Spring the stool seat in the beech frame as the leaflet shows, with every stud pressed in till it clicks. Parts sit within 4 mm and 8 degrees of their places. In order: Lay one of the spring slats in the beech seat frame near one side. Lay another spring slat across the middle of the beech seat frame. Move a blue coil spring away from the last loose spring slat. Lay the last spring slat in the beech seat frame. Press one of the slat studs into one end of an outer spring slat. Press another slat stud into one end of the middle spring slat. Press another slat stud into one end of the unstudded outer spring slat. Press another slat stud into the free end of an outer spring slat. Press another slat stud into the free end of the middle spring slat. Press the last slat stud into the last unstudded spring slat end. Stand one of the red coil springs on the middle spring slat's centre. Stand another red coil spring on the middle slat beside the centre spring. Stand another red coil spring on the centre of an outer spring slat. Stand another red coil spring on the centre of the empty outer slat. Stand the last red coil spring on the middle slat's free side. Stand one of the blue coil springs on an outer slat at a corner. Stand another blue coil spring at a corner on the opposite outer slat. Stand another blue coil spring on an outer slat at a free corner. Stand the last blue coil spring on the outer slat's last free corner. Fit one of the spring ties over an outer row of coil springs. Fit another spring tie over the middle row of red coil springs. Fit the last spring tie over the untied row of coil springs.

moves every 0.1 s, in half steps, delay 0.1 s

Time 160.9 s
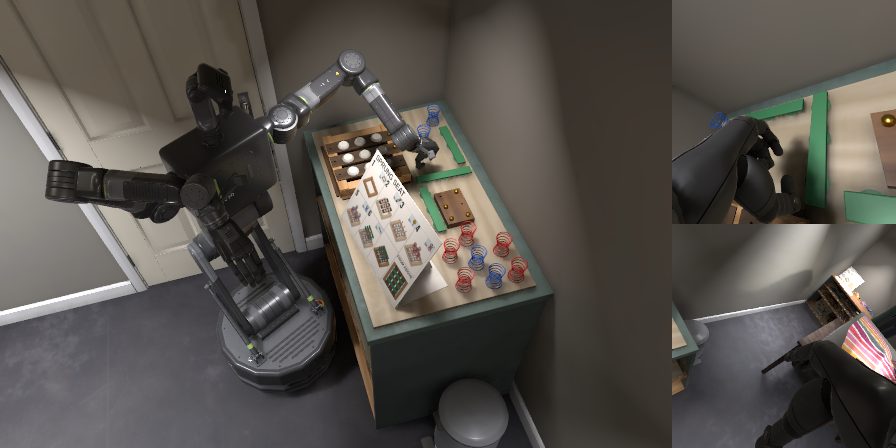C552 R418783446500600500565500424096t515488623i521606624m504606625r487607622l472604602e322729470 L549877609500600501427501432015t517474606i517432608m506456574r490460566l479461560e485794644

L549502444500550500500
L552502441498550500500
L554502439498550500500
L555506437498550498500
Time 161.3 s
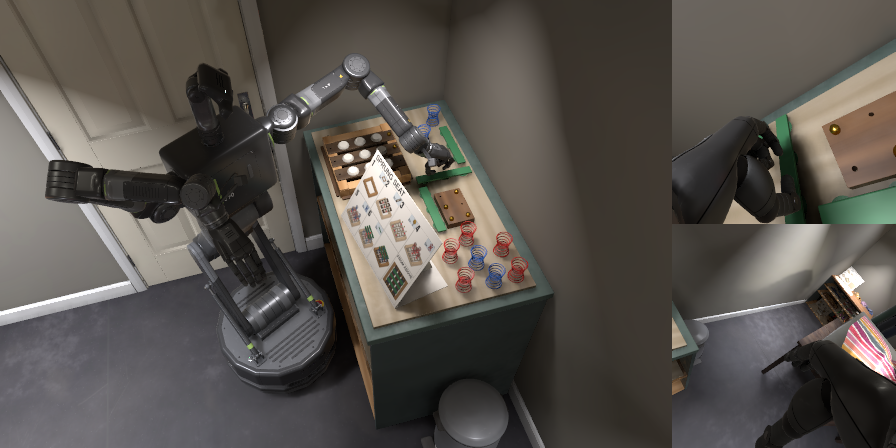C552 R418783446500600500565500424096t515488623i521606624m504606625r487607622l472604602e322729470 L561878597500600500407500464015t517474606i517432608m506456574r490460566l478461560e489796641

L555508437500546498500
L547514448500540500500
L536518460500530500500
L519514477500518498500
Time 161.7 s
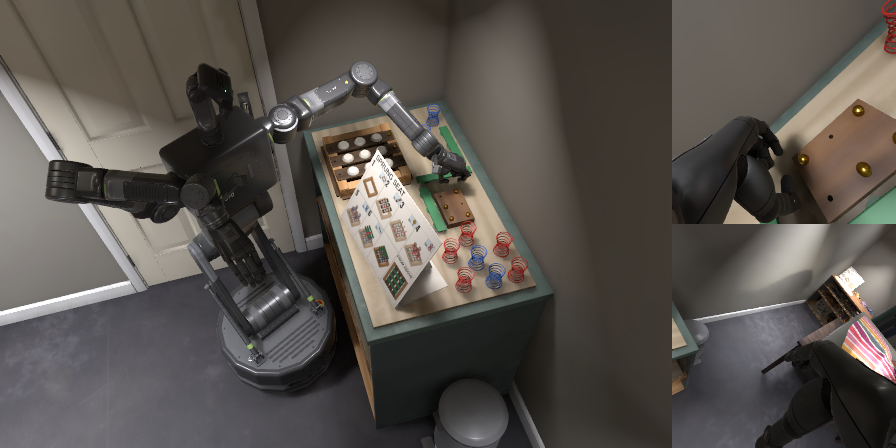C552 R418783445500600500565500424096t515488623i521606624m504606625r487607622l472604602e322729470 L571880585500600500400500496015t517474606i517432608m506456574r490460566l478461560e495799634

hold
hold
hold
hold
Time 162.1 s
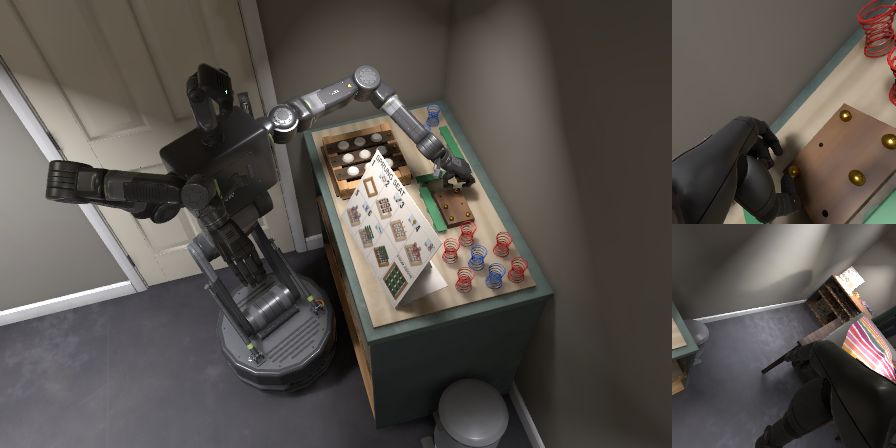C552 R418784445500600500565500424096t515488623i521606624m504606625r487607622l472604602e322729470 L574882582500600500400500504015t517474606i517432608m506456574r490460566l478461560e496800631

hold
L498498500
hold
L498498500
L498498500500500502500
hold
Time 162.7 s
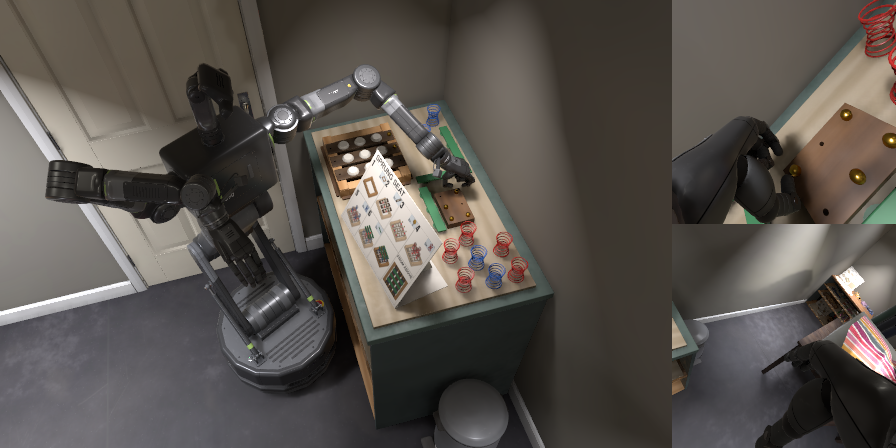C552 R418783445500600500565500424096t515488623i521606624m504606625r487607622l472604602e322729470 L574882582500600500400500504015t517474606i517432608m506456574r490460566l478461560e496800632

hold
L498514498
L498530498
L498536498
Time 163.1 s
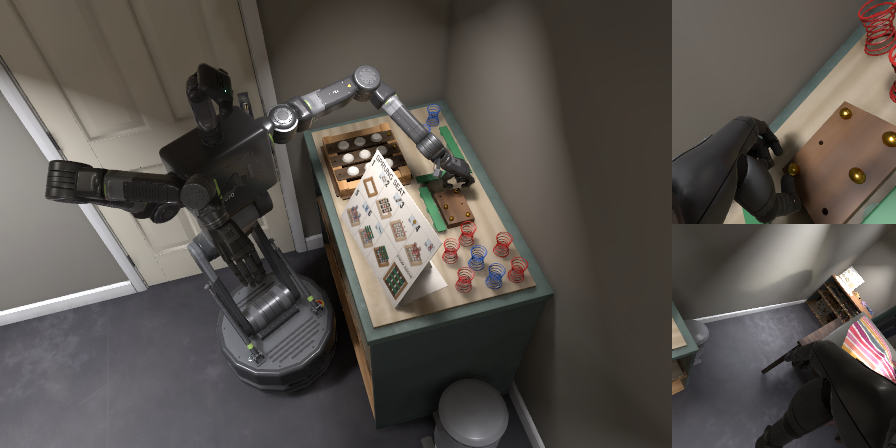C552 R418783445500600500565500424096t515488623i521606624m504606625r487607622l472604602e322729470 L574884583499600500400499504015t517474606i517432608m506456574r490460566l478461560e496800631

L498528498
L498520498
L498514500
hold
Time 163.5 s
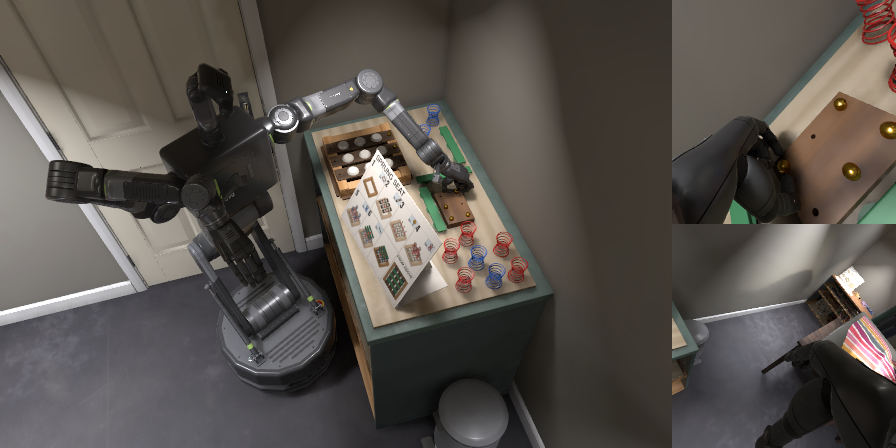C552 R418784445500600500565500424096t515488623i521606624m504606625r487607622l472604602e322729470 L574890582499600500400499503015t517474606i517432608m506456574r490460566l478461560e498802629

hold
L498500498
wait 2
Lt500495500i500505501
Lt500489500i501510501
Lt500498500i500501500
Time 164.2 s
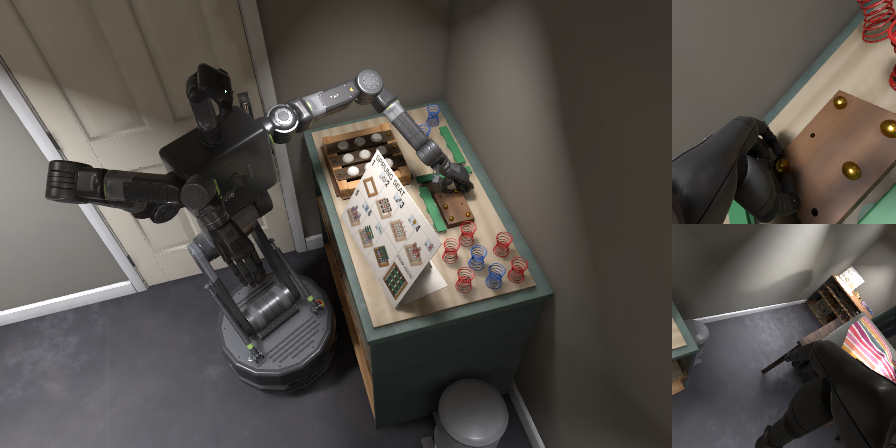C552 R418783445500600500565500424096t515488623i521606624m504606625r487607622l472604602e322729470 L574890582500600500400500503014t517474606i517433607m506456574r490460566l478461560e498802629

Lt501496498i501503498m500500498r500499498l501499498
Lt501493496i501506496m500500497r500500497
Lt501490495i501509496m500500497r500500497l501500497
L500496498t501492497m500500497r500500497l501500497
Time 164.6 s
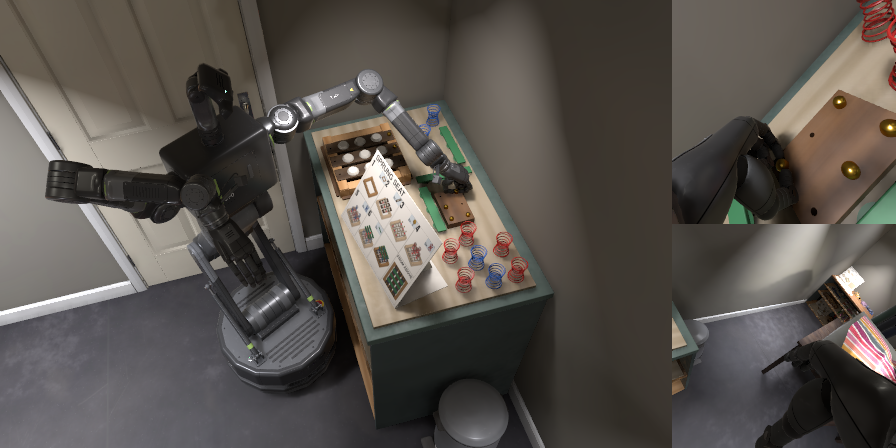C552 R418784445500600500565500424096t515488623i521606624m504606625r487607622l472604602e322729470 L574890582499600500400499504005t518467605i518438606m507456573r490460565l479461559e498802629

L498492500t501491496i502509497m500500497r500500497
L498482500t501491496m500500497r500500497l500500498
L498466498t501490496i502511496m500500497r500500497l500500498
L498454500i501511495m500500497l500500498
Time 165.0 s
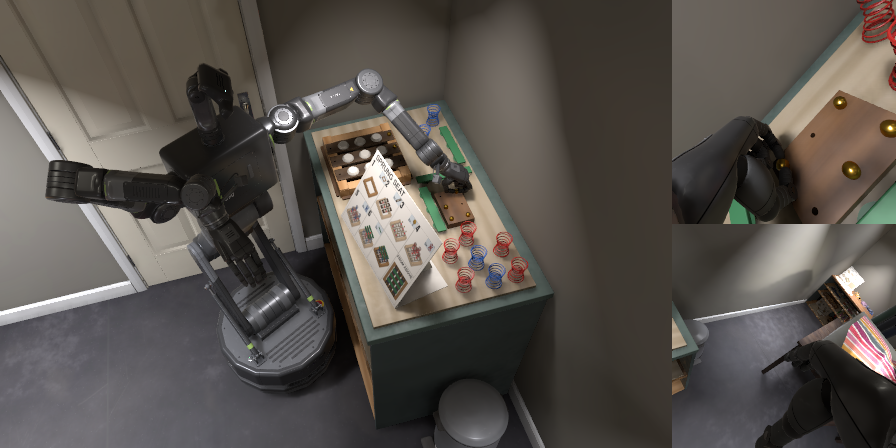C552 R418784445500600500565500424096t515488623i521606624m504606625r487607622l472604602e322729470 L574889583499600500400499504003t518465606i519439607m507456569r490460561l479460555e498802629

L498446502t500490495m500500497r500499497l500499498
L481448513500504500500
L457454534498510500500i502511494m500500497l500499498
Re502498500 L430470558500516500500e435470575
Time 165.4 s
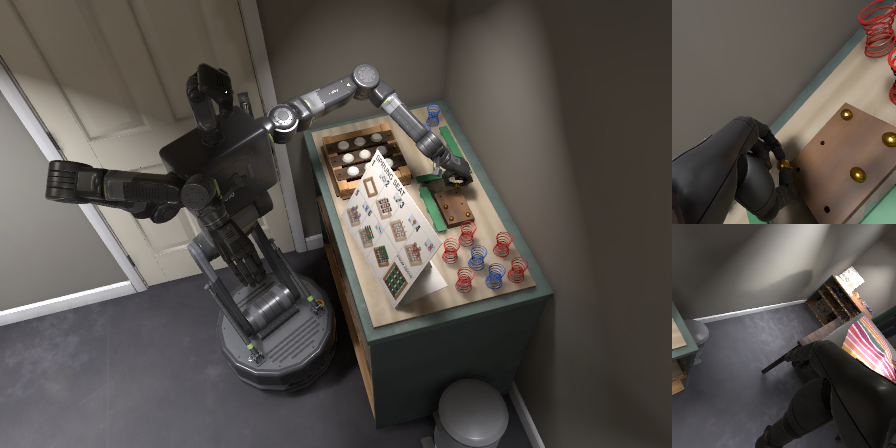C552 R418784445500600500565500424096t515488623i521606624m504606625r487607622l472604602e322729470 L573880583500600500400500504003t518465606i518439608m507456565r490459558l479460553e495799633

L413482573500520498500t501489494m500499498r500499499l500499499
L404494575498524500500
L403498579500526500500
L406498576500526500500r499499499
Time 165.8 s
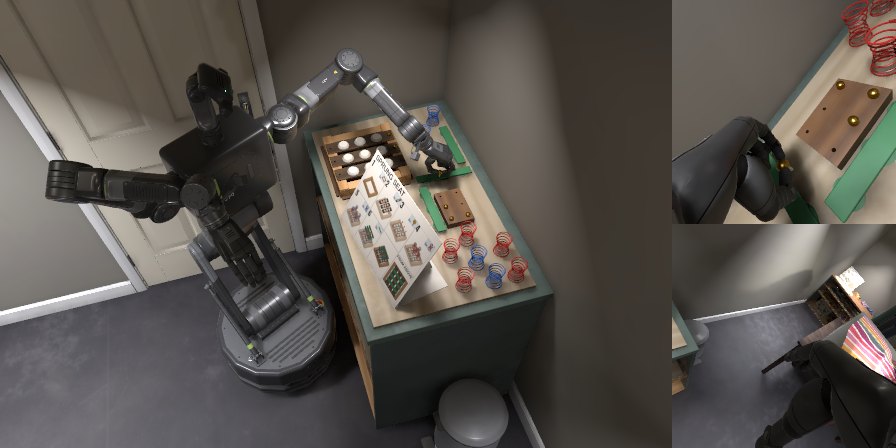C552 R418783446500600500565500424096t515488623i521606624m504606625r487607622l472604602e322729470 L557876596501600500401501517003t518465606i518439608m507455562r490459557l478459551e480793648

L404498575500524500500
L411500571498522500500
L420500564500518500500
L435500553500514500500
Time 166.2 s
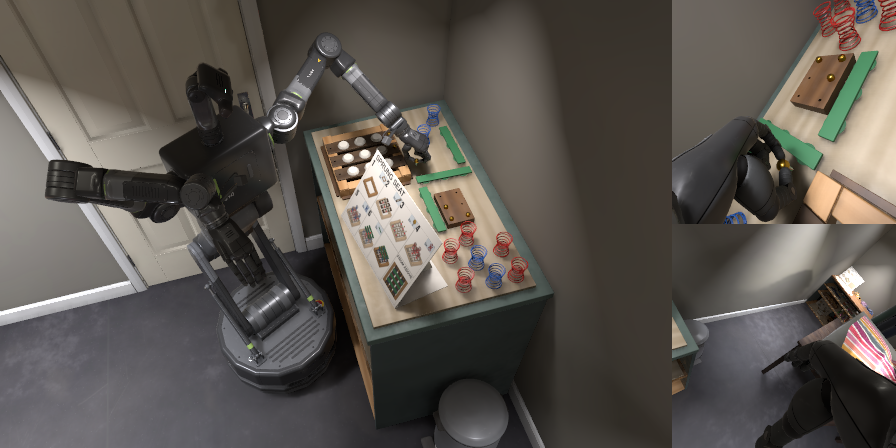C552 R418783446500600500565500424096t515488623i521606624m504606625r487607622l472604602e322729470 L541876610501600499405502532003t518465606i518439608m507455562r490458556l478458551e463783657

L447498541500512500500
L465498524
L482498511
hold
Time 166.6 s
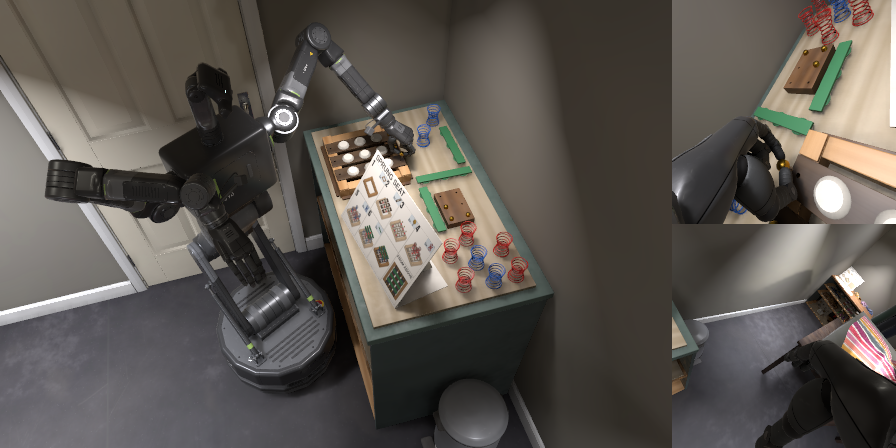C552 R418783446500600500565500424096t515488623i521606624m504606625r487607622l472604602e323729470 L528876621502600499409503541003t518465606i518439608m507455562r490458556l478458551e456774658

hold
hold
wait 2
L501498496
L501500494
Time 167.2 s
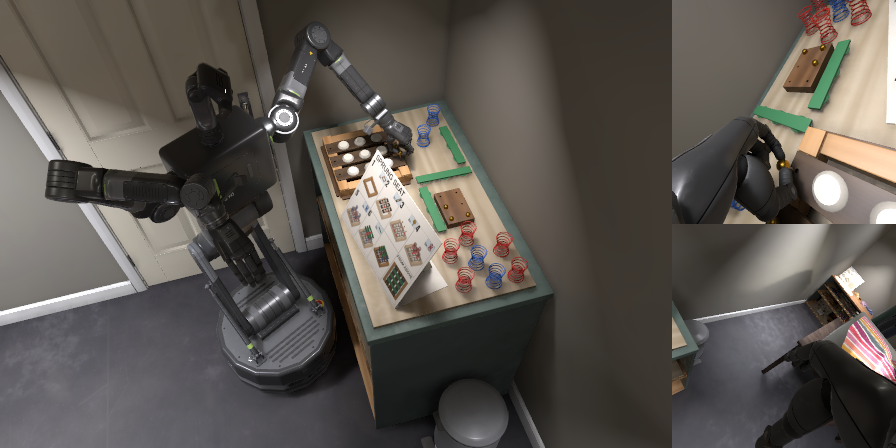C552 R418783446500600500565500424096t515488623i521606624m504606625r487607622l472604602e323729470 L527876621502600499409502541003t518465606i518439608m507455562r490458556l478458551e456773658

hold
L501498496
hold
hold
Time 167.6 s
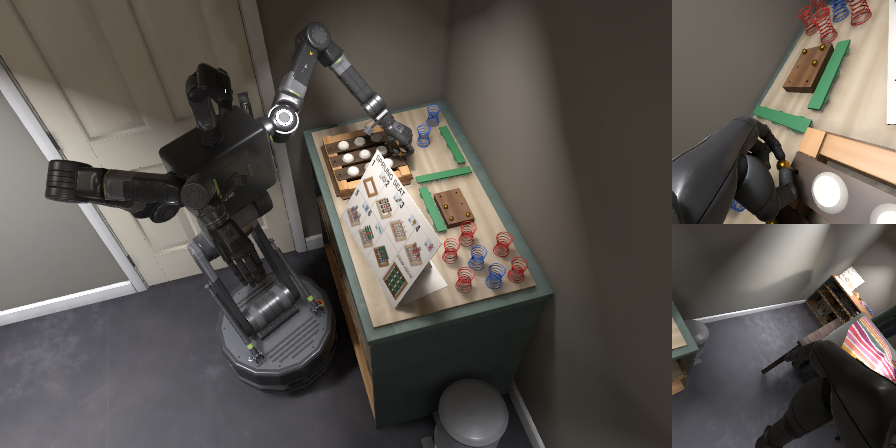C552 R418783446500600500565500424096t515488623i521606624m504606625r487607622l472604602e323729470 L527876621502600499409502541003t518465606i518439608m507455562r490458556l478458551e456774658

L498506498t501487493i503513492r500499500
L498512498t502481489i504519488m500500501
L500518498t502481488i504519487
L500518498t502480488i503520487
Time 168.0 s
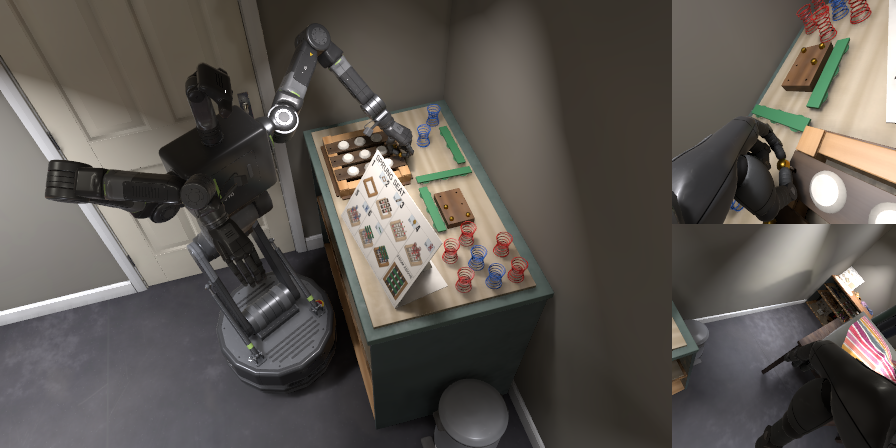C552 R418783446500600500565500424096t515488623i521606624m504606625r487607622l472604602e323729470 L527878621502600499409502541003t518465606i519439608m507455563r490457556l478458551e456775659

L498520498
L498522498
L500522498
L501520496
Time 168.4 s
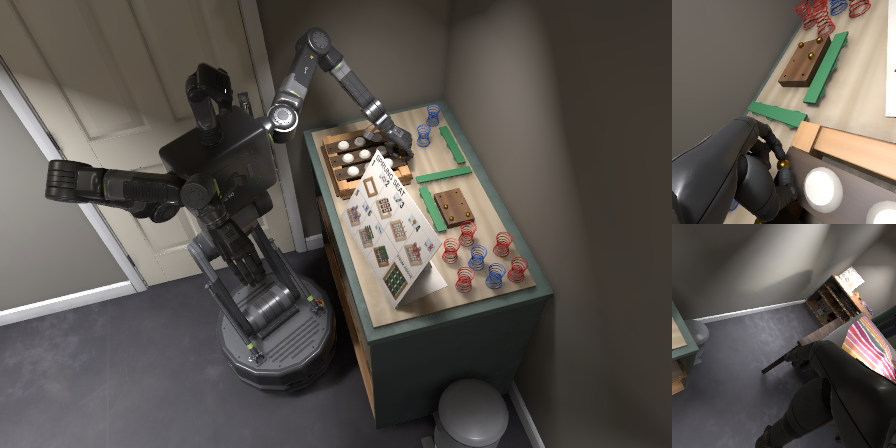C552 R418783446500600500565500424096t515488623i521606624m504606625r487607622l472604602e323729470 L527882621502600499409502541003t518465606i519439608m507455563r490457556l478458551e456780660

L501518496
L498516498
L498518498
L498520498
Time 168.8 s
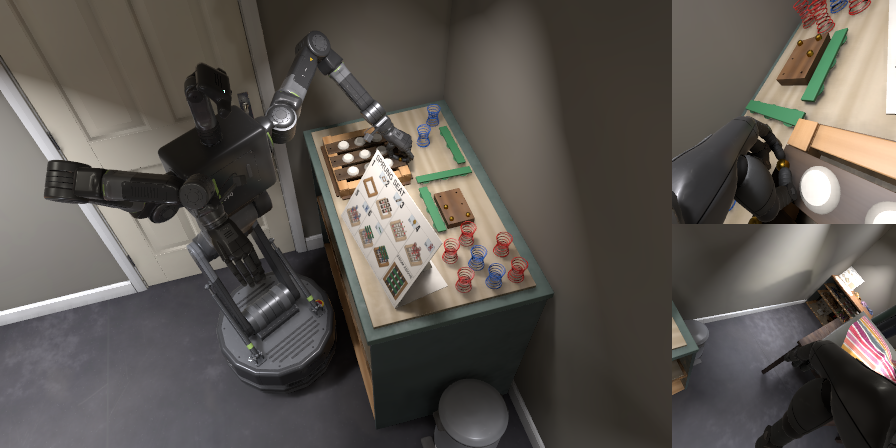C552 R417783446500600500565500424096t515488623i521606624m504606625r487607622l472604602e323729470 L527884621503600498409503541003t518466606i519439607m507455563r490457556l478458551e456784661

hold
hold
L498510500t502484492i502515492
L498504498t501494498i501506498
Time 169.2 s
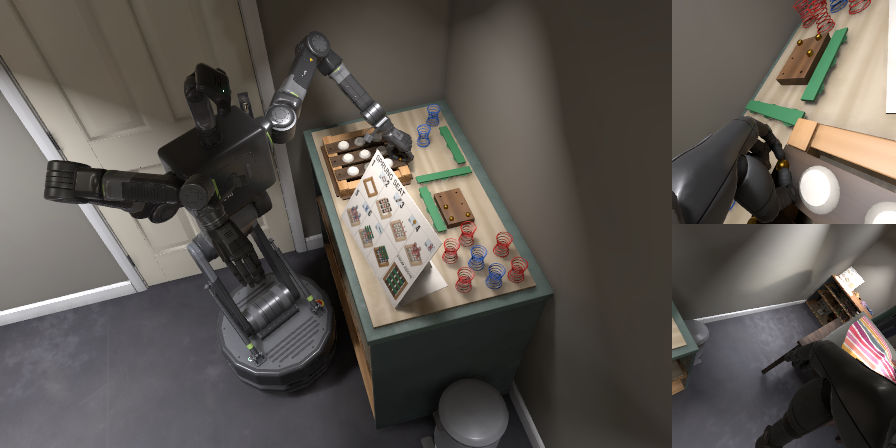C552 R417783445500600500565500424096t515488623i521606624m504606625r487607622l472604602e323729470 L527885621503600499409503541004t517466605i519439607m507455563r490457556l478458551e455785661

L499502496502502502500t499501500i498500500
L500500498t500502501i495498500
L500490500t501503501i498497500
L500480498t500503501i499497500
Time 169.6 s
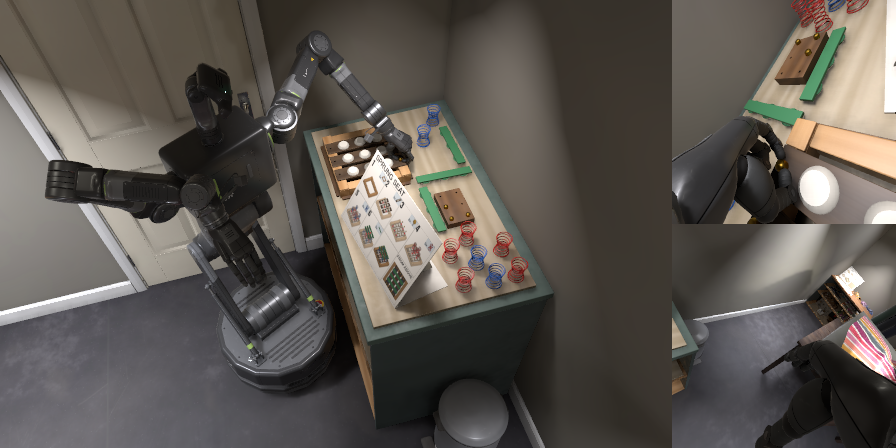C552 R418784445500600500565500424096t515488623i521606624m504606625r487607622l472604602e323729470 L527885621502600499409502541005t517467605i519439607m507455563r490457556l478458551e456783660

L503464493t500506500i499494500m500501502r500501501l500501501
L508454481500504500500i499494500m500501505r500502504l500501504e511456486
L524458450500508500500t500504500m500500506r500501503l500501503
L542470418500512500500i499498501m500500506r500501506l501501505
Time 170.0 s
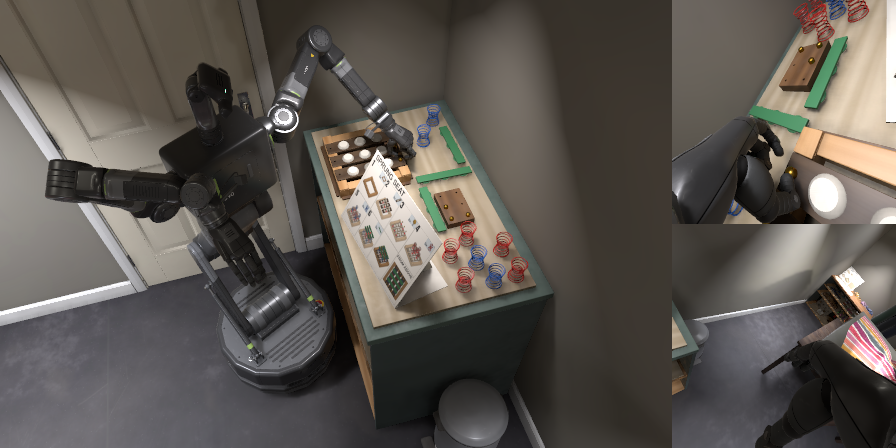C552 R418783446500600500565500424096t515488623i521606624m504606625r487607622l472604602e323729470 L528878619502600499410502543014t517473606i518432607m507456567r490459559l478460554e457777659

L555488394500516502500m500500505r500501505l501501504
L562498390502518502500m500501504r500501505l501501504
L563504384502518500500r500500502e583542461
L561504385500520500500m500500502r500500502e577552458
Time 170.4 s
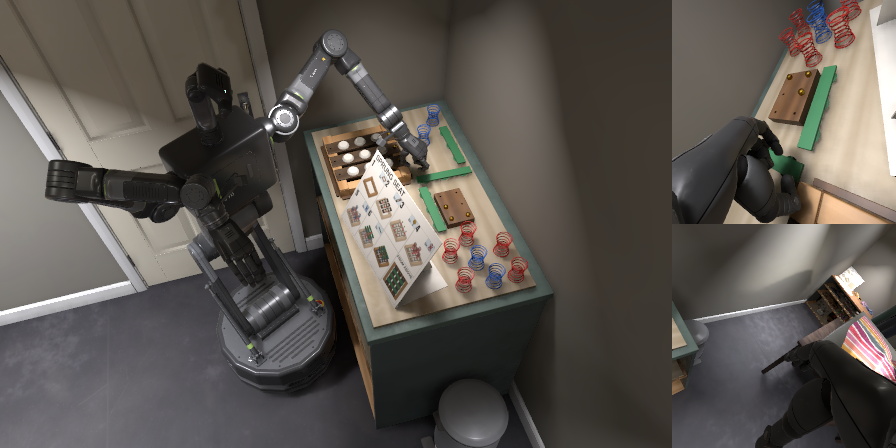C552 R418783445500600500565500424096t515488623i521606624m504606625r487607622l472604602e323729470 L539876599500600500415500552016t517474606i517431608m507456573r490460565l479461559e470778653

L561502383500520500500l500500501e574556453
L561506383500520500500e573564447
L561504385500520498500
L563506386500520498500
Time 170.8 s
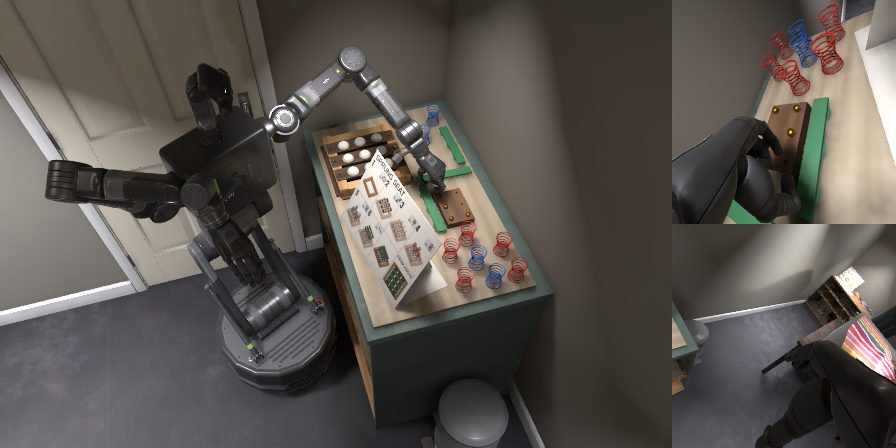C552 R418783446500600500565500424096t515488623i521606624m504606625r487607622l472604602e322729470 L551878577500600499423500563016t517474606i517431608m507456574r490460566l478461560e485789644

L557508395502516500500
L549510405500514500500
L538514428500510498500
L526520450500506498500
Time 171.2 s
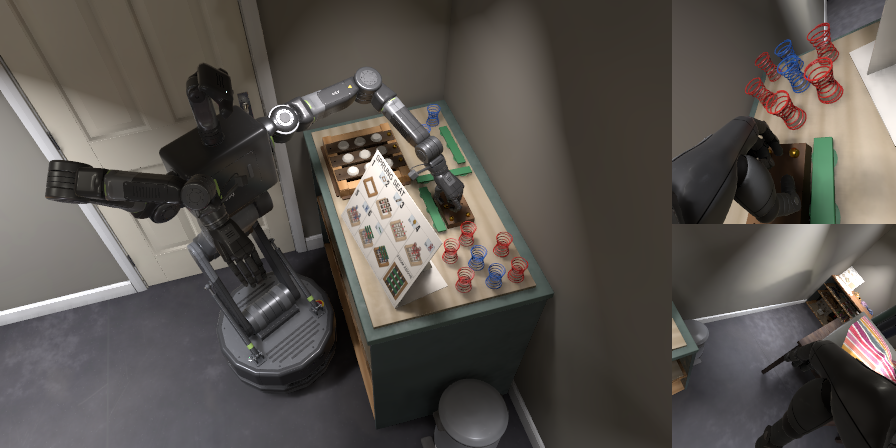C552 R418784445500600500565500424096t515488623i521606624m504606625r487607622l472604602e322729470 L561879559499600500430499571016t517474606i517431608m507456574r490460566l478461560e497801630

L513514474
hold
hold
hold
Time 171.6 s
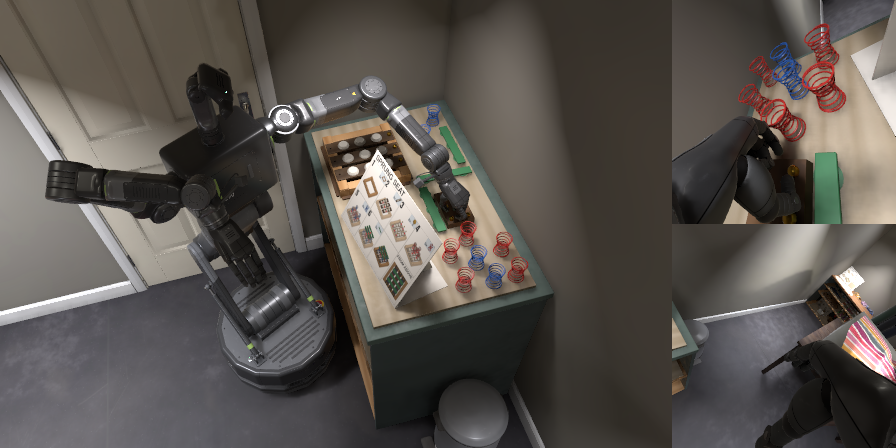C552 R418784445500600500565500424096t515488623i521606624m504606625r487607622l472604602e322729470 L565882552499600500432499573016t517474606i517431608m507456574r490460566l478461560e501806624

hold
hold
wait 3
L498512502
L499528504
